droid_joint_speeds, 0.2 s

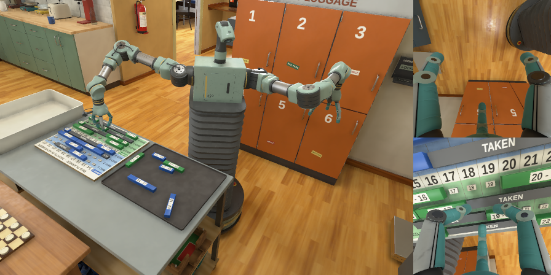R joints 60 121 -95 103 -99 66 -57, 112 -660 69, 1 0 -100, -95 -31 -1, 46, tips 0 -31 146, 27 16 146, -26 16 146. L joints 98 22 72 114 32 125 88, 182 580 256, 0 0 -100, 0 -100 0, 142, tips 0 82 147, 71 -41 147, -71 -41 147. Torso joints 354. Base. Camera 1407 -108 904, -83 4 -56, 1 100 6

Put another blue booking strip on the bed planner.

[-0.28, -0.36, 0.49, 0.40, -0.37, 0.16, -0.30, 0.68, 0.000, 0.000, 0.000, 0.000, 0.000, 0.000, 0.000, 0.000, 0.000, 0.00, 0.00, 0.00, 0.00, 0.00, 0.00, 0.00, 0.00, 0.000, 0.000, 0.000, 0.000, 0.000, 0.000, 0.000, 0.000, 0.000, -0.001, 0.000, 0.000, 0.00]
